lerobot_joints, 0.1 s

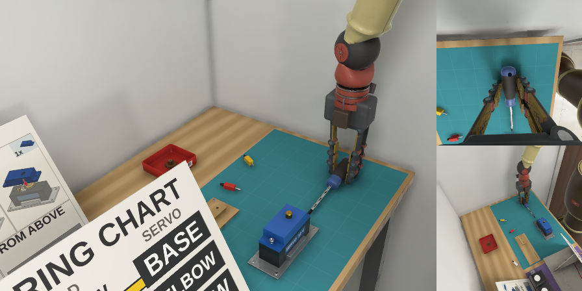R joints 27 24 43 93 0 21 -113, 473 -223 22, -1 1 -100, -100 8 1, 32. Torso joints 269. Camera 238 565 613, 49 -68 -55, -83 -56 -5
{"j1.pos": 26.9, "j2.pos": 23.7, "j3.pos": 43.0, "j4.pos": 93.0, "j5.pos": 0.3, "j6.pos": 20.7, "j7.pos": -112.6, "grip.pos": 24, "t1.pos": 268.8}

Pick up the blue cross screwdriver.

{"j1.pos": 26.9, "j2.pos": 23.7, "j3.pos": 43.0, "j4.pos": 93.0, "j5.pos": 0.4, "j6.pos": 20.7, "j7.pos": -112.8, "grip.pos": 0, "t1.pos": 268.8}
